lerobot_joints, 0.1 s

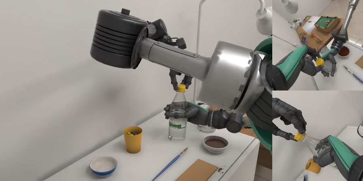R joints 63 -6 -91 51 -120 -18 -89, 523 305 119, -16 99 -2, 99 16 2, 16, tips 15 28 122, 21 62 124, 4 55 125, -12 60 120, -28 89 109. L joints -49 116 51 94 130 -53 -46, 525 268 217, 0 0 -100, -51 86 0, 21, tips 14 -28 124, 24 -66 126, 5 -62 125, -10 -43 56, -22 -42 51. Torso joints 259. Camera -345 477 548, 93 -6 -36, -7 -100 -2
{"right_j1.pos": 63.2, "right_j2.pos": -6.0, "right_j3.pos": -91.1, "right_j4.pos": 50.6, "right_j5.pos": -120.4, "right_j6.pos": -18.1, "right_j7.pos": -89.4, "right_grip.pos": 16, "right_thumb_x.pos": 15.0, "right_thumb_y.pos": 28.1, "right_thumb_z.pos": 122.1, "right_index_x.pos": 20.9, "right_index_y.pos": 62.4, "right_index_z.pos": 123.9, "right_middle_x.pos": 4.1, "right_middle_y.pos": 54.8, "right_middle_z.pos": 124.6, "right_ring_x.pos": -12.3, "right_ring_y.pos": 59.8, "right_ring_z.pos": 119.7, "right_little_x.pos": -28.2, "right_little_y.pos": 89.0, "right_little_z.pos": 108.7, "left_j1.pos": -48.6, "left_j2.pos": 116.4, "left_j3.pos": 50.6, "left_j4.pos": 94.0, "left_j5.pos": 130.2, "left_j6.pos": -53.1, "left_j7.pos": -45.6, "left_grip.pos": 22, "left_thumb_x.pos": 14.3, "left_thumb_y.pos": -27.7, "left_thumb_z.pos": 123.7, "left_index_x.pos": 24.3, "left_index_y.pos": -66.0, "left_index_z.pos": 125.6, "left_middle_x.pos": 4.7, "left_middle_y.pos": -62.3, "left_middle_z.pos": 124.5, "left_ring_x.pos": -10.3, "left_ring_y.pos": -43.2, "left_ring_z.pos": 55.8, "left_little_x.pos": -22.1, "left_little_y.pos": -41.8, "left_little_z.pos": 50.6, "t1.pos": 259.3}

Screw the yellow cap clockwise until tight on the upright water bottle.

{"right_j1.pos": 64.4, "right_j2.pos": -5.9, "right_j3.pos": -93.4, "right_j4.pos": 50.1, "right_j5.pos": -120.8, "right_j6.pos": -19.0, "right_j7.pos": -86.2, "right_grip.pos": 0, "right_thumb_x.pos": 15.8, "right_thumb_y.pos": 44.9, "right_thumb_z.pos": 118.1, "right_index_x.pos": 20.0, "right_index_y.pos": 53.1, "right_index_z.pos": 121.7, "right_middle_x.pos": 4.1, "right_middle_y.pos": 54.3, "right_middle_z.pos": 124.5, "right_ring_x.pos": -12.3, "right_ring_y.pos": 57.9, "right_ring_z.pos": 119.3, "right_little_x.pos": -28.3, "right_little_y.pos": 88.8, "right_little_z.pos": 108.9, "left_j1.pos": -45.4, "left_j2.pos": 115.5, "left_j3.pos": 47.5, "left_j4.pos": 97.2, "left_j5.pos": 125.1, "left_j6.pos": -48.9, "left_j7.pos": -35.0, "left_grip.pos": 7, "left_thumb_x.pos": 6.9, "left_thumb_y.pos": -60.4, "left_thumb_z.pos": 109.0, "left_index_x.pos": 21.1, "left_index_y.pos": -45.5, "left_index_z.pos": 118.2, "left_middle_x.pos": 5.5, "left_middle_y.pos": -49.2, "left_middle_z.pos": 118.8, "left_ring_x.pos": -10.4, "left_ring_y.pos": -43.5, "left_ring_z.pos": 55.6, "left_little_x.pos": -21.7, "left_little_y.pos": -41.7, "left_little_z.pos": 50.6, "t1.pos": 259.2}
